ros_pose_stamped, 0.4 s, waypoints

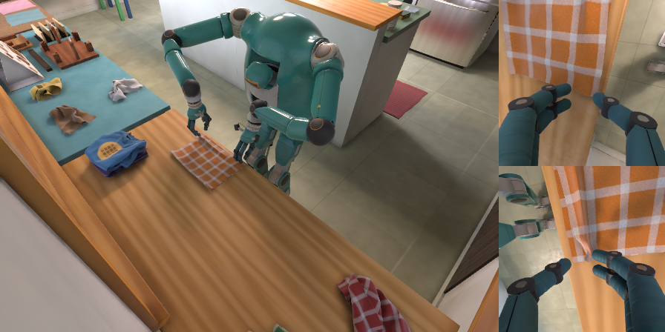R 385 -137 837, -6 1 -100, 99 -10 -6, 28, tips 0 -23 146, 12 22 147, -12 22 147. L 363 124 827, 39 -1 -92, -92 -11 -39, 28, tips 0 23 146, 12 -22 147, -12 -22 147. Base. Camera 954 786 1761, -46 -48 -74, -72 69 0
right_pose: {position: {x: 0.3853, y: -0.1365, z: 0.8368}, orientation: {x: -0.743, y: -0.669, z: 0.018, w: 0.025}}
right_gripper: {position: 0.0278}
right_thumb: {thumb_x: 0.0000, thumb_y: -0.0231, thumb_z: 0.1461}
right_index: {index_x: 0.0115, index_y: 0.0216, index_z: 0.1469}
right_middle: {middle_x: -0.0115, middle_y: 0.0219, middle_z: 0.1468}
left_pose: {position: {x: 0.3634, y: 0.1243, z: 0.8268}, orientation: {x: -0.728, y: 0.656, z: -0.151, w: 0.129}}
left_gripper: {position: 0.0280}
left_thumb: {thumb_x: 0.0000, thumb_y: 0.0231, thumb_z: 0.1458}
left_index: {index_x: 0.0115, index_y: -0.0221, index_z: 0.1469}
left_middle: {middle_x: -0.0115, middle_y: -0.0219, middle_z: 0.1469}
base: {forward: 0.0000, left: 0.0000, turn_left: 0.000}

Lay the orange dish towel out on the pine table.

right_pose: {position: {x: 0.3779, y: -0.1437, z: 0.8828}, orientation: {x: -0.763, y: -0.647, z: -0.002, w: 0.003}}
right_gripper: {position: 0.0280}
right_thumb: {thumb_x: 0.0000, thumb_y: -0.0232, thumb_z: 0.1461}
right_index: {index_x: 0.0115, index_y: 0.0217, index_z: 0.1468}
right_middle: {middle_x: -0.0115, middle_y: 0.0216, middle_z: 0.1469}
left_pose: {position: {x: 0.3514, y: 0.1326, z: 0.8813}, orientation: {x: -0.760, y: 0.641, z: -0.081, w: 0.065}}
left_gripper: {position: 0.0277}
left_thumb: {thumb_x: 0.0000, thumb_y: 0.0232, thumb_z: 0.1458}
left_index: {index_x: 0.0115, index_y: -0.0222, index_z: 0.1469}
left_middle: {middle_x: -0.0115, middle_y: -0.0220, middle_z: 0.1468}
